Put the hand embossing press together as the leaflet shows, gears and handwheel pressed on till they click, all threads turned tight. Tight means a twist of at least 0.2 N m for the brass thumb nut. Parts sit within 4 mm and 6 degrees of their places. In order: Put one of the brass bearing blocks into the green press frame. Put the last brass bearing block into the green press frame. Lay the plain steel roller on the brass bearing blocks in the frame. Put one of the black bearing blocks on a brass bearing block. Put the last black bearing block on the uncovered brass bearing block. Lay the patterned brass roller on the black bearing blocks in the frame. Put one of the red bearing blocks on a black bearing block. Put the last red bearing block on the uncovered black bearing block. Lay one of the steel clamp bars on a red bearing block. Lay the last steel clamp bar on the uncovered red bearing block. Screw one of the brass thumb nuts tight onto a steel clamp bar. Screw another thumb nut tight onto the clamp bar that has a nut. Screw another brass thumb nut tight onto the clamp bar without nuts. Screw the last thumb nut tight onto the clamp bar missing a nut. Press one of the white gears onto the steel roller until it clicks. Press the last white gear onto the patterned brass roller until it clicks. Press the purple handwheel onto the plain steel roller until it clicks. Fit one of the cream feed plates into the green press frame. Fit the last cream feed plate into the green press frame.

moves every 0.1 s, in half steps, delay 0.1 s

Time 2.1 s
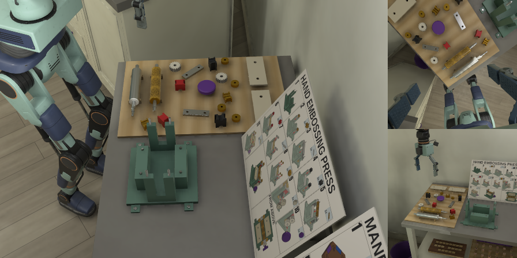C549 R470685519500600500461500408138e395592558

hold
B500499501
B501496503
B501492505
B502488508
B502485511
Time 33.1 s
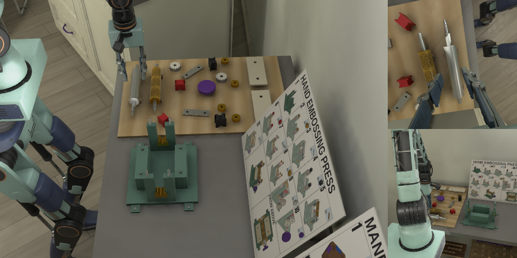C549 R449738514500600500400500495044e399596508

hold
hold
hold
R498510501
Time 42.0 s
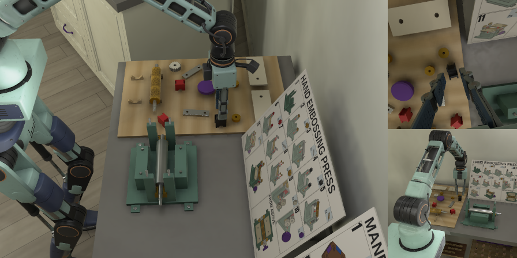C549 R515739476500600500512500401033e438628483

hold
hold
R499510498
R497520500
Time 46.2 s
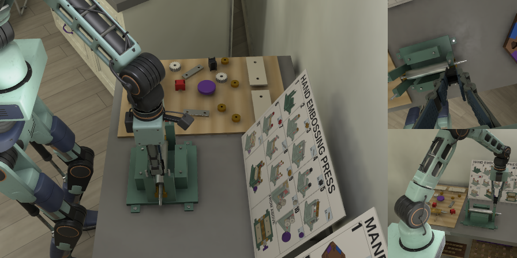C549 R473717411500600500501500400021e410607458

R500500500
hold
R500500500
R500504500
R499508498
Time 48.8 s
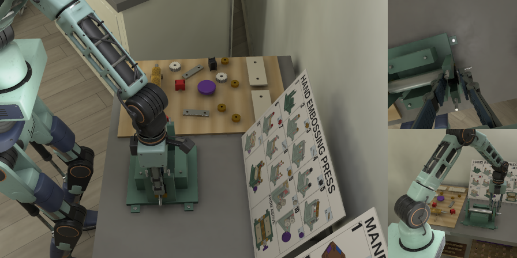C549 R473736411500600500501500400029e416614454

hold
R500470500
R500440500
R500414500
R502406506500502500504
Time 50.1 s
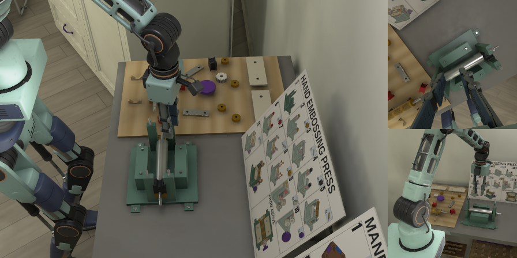C549 R483714444500600499466499406033e412603476

R530514601502530499500
R529514600500530500500
R530520598500530500500
R529522600502532499500
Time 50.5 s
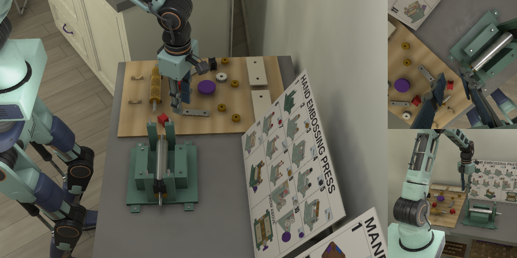C549 R489717466500600499445499416033e416604486

R529524597502530499500
R530524598500530500500
R529524600501530502500
R529526600502530499500
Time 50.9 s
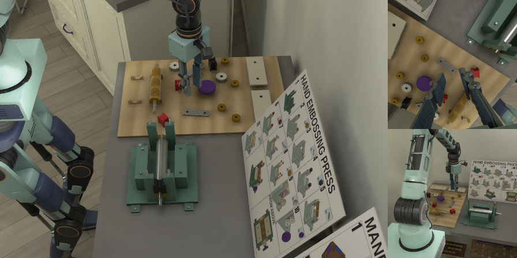C549 R496722488500600499427499431033e421609496

R529526597502530499500
R530524598502530499500
R530524598500530500500
R529524597500530500500
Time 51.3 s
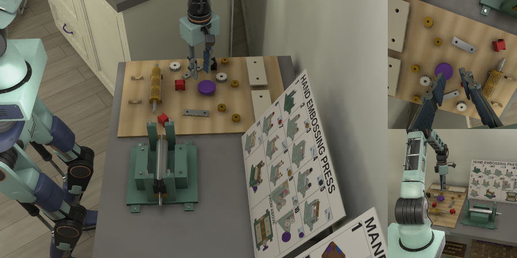C549 R503728510500600500414500450033e427616507

R529526600502532499500
R528526593500530497500
R523528581500526500500
R520530568500522500500
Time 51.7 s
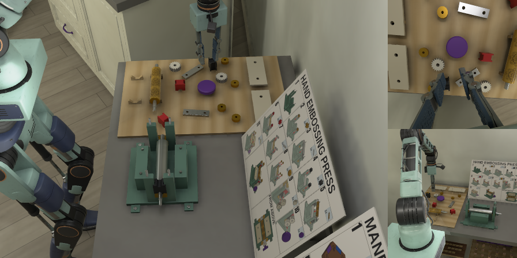C549 R509733531500600500404500471033e432626519

R515530548502516499500
R509526529502512499500
R505516512
R501506502
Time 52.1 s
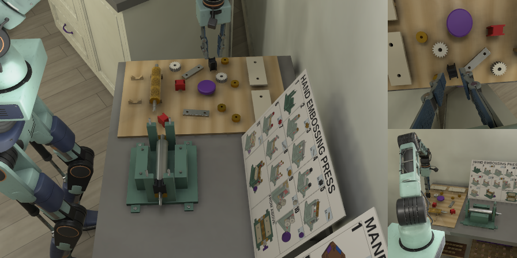C549 R512739540499600500402499482033e434633523

hold
hold
R497508500
R497518500
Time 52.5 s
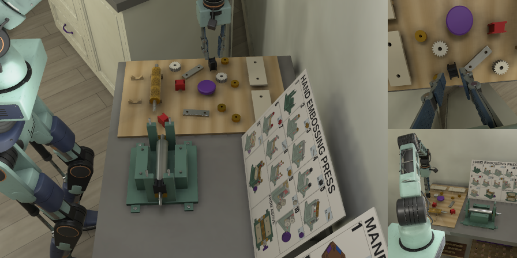C549 R512740540500600500402500482033e434633523

R497526500
R500526500
R500522500
R500518500
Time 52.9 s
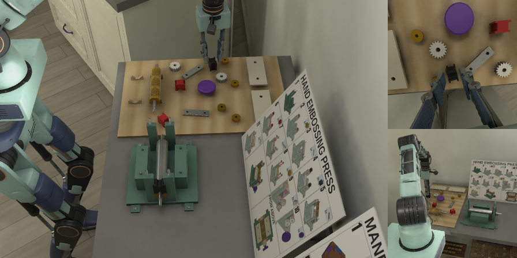C549 R511745540499600500402500482033e435635523

R500512500
R500508500
hold
hold
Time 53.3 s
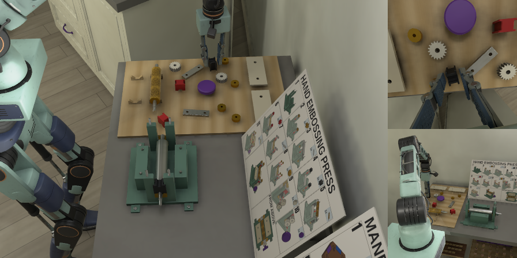C549 R511747540499600500402499482033e436636523

R501498502499502498476
hold
R500500500500500500500
hold
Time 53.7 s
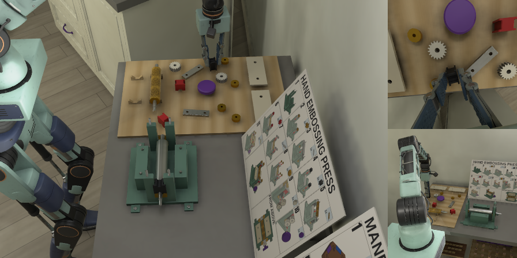C549 R511747540500600500402500483022e436636524

hold
hold
hold
hold
R499472498500498500500
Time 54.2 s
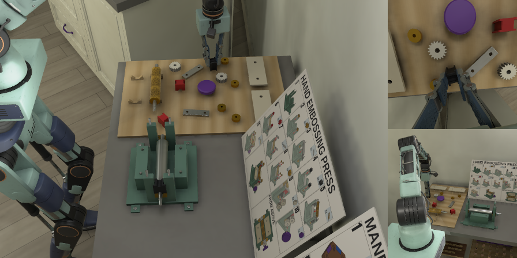C549 R511747540500600500402500482021e436636524

R495444491500492500500
R484432463500478500500
R472438434500466500500
R463448415501460502500
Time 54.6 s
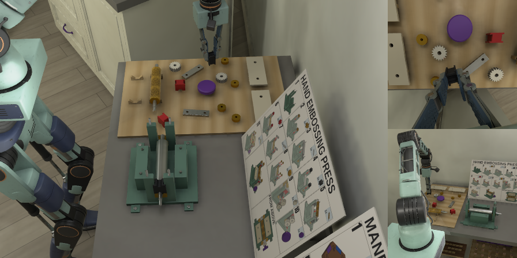C549 R508735532501600500405501468021e431625518

R457460408500458503500
R457468408498458501500
R459470408498458501500
R458468406498458501500
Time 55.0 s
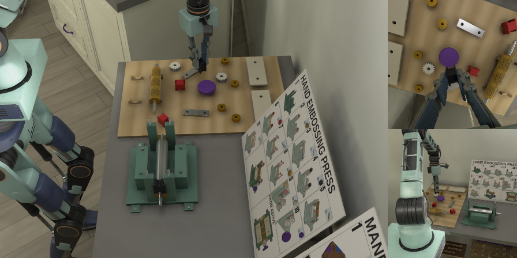C549 R499727512501600500421501439021e423612506

R458470406500460503500
R460468405501458502500
R459470408500458500500
R458470406498458501500
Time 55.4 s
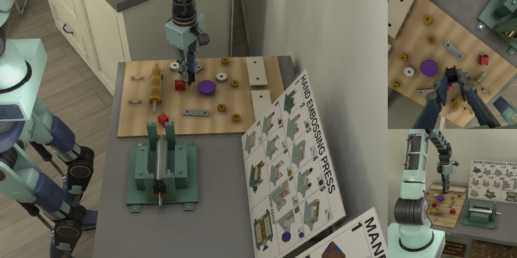C549 R490720491501600500443501418021e414603494

R457468405498458501500
R460468405498458501500
R458470406498458501500
R458472406498458501500
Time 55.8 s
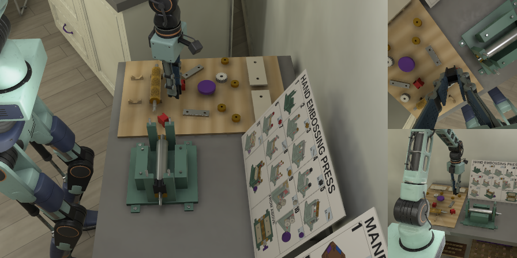C549 R480713471501600500472500404021e406598485

R462478411500460500500
R468500427500464500500
R476524449498472501500
R489538475498484501500
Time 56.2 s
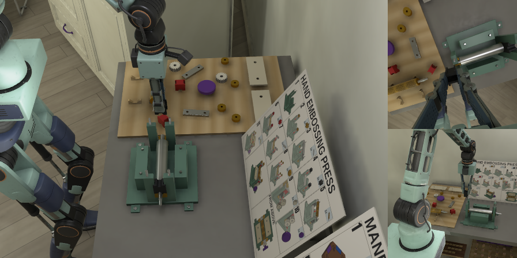C549 R473713455501600500498500400021e402596479

R498538494
R502524499
hold
hold
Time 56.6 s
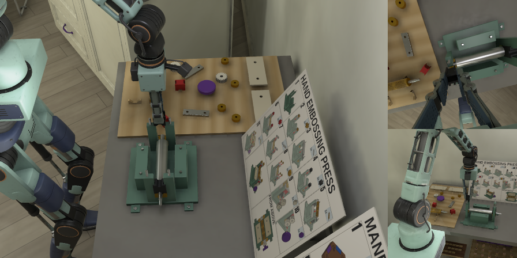C549 R472718454500600500500500400021e404598478

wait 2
R501502502
R500506503499500498500
R501506502
R500504500
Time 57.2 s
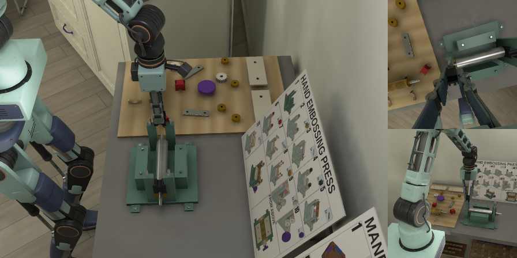C549 R473719454501600499500499400021e404598478

R500508500
R498512501
R500510500
hold
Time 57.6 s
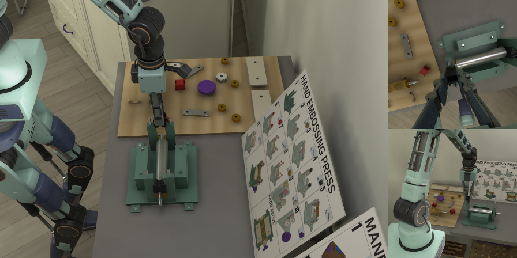C549 R473721454501600499500499400021e405598478

hold
hold
R500516500
R500532500
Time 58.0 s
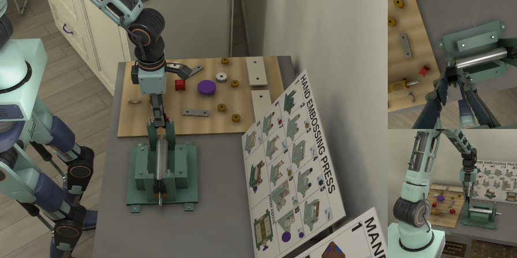C549 R473722454501600499500499400021e406599478

R500546500
R500548500
R500546500
R500538500
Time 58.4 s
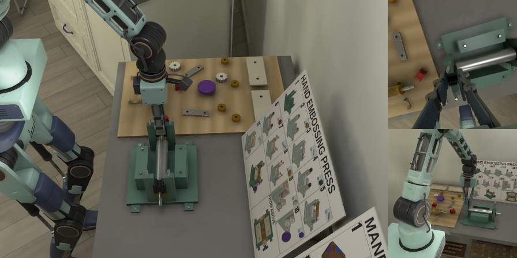C549 R473732454501600499500499400021e412602476

R500524500
R500510500500500500510
R500502500498500501508
hold
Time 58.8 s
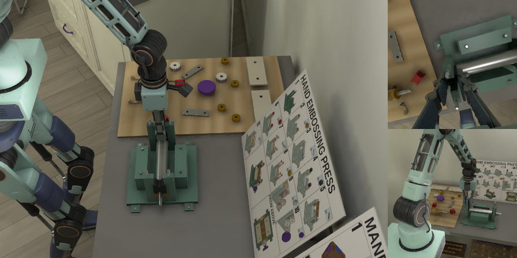C549 R473736454501600499500499400028e414604476

hold
hold
hold
R500472500
R500440500
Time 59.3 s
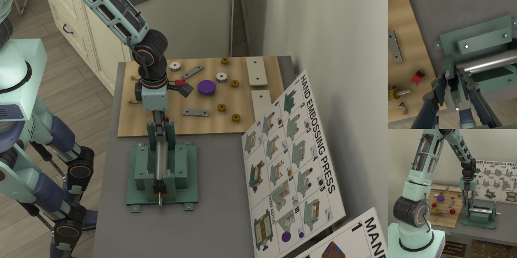C549 R473735454500600499500499400029e412603476

R498414501
R498408507500504500514
R496430535500528500500
R491466566501554502500
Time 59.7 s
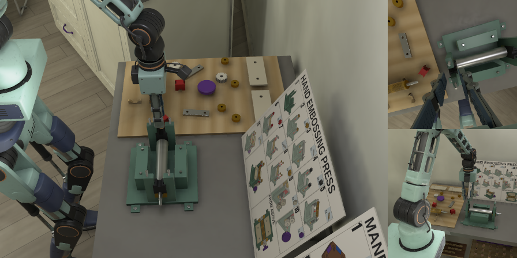C549 R472717455501600498496499400037e402596480

R490504589501568502500
R488528598501570502500
R486538600500570500500
R486538600500568500500
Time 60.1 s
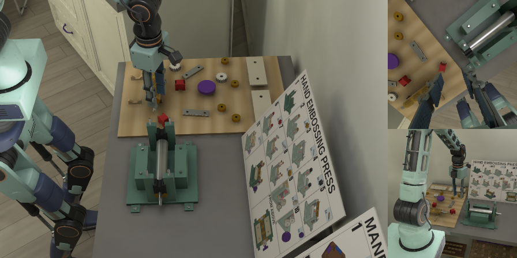C549 R470719475500600499450499414043e401595489

R486540600502570499500
R488540598502570499500
R487538594501568502500
R488538593501566502500
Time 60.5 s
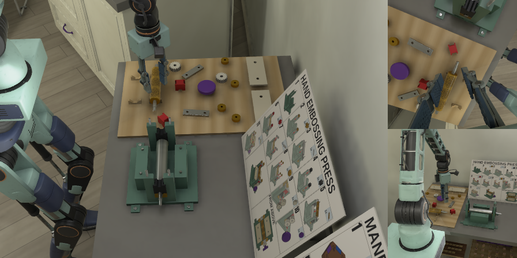C549 R467727497500600499413500450043e404597499

R490538580502558499500
R491538566502550499500
R493534543500538500500
R497530527500528500500
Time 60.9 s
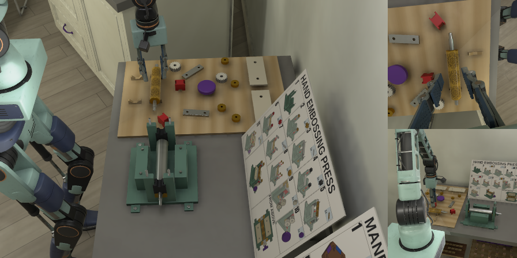C549 R465736513500600499401500490043e407601509

R501518513502516499500
hold
hold
R498510501
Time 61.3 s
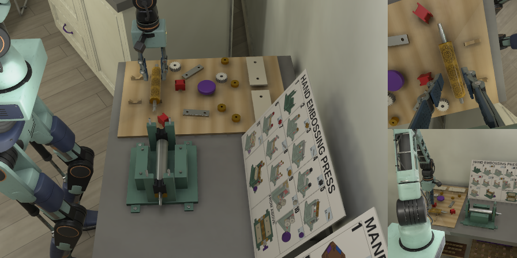C549 R465739515500600500400500500043e408602510

R498522501
R498532501
R500534500
R500528500
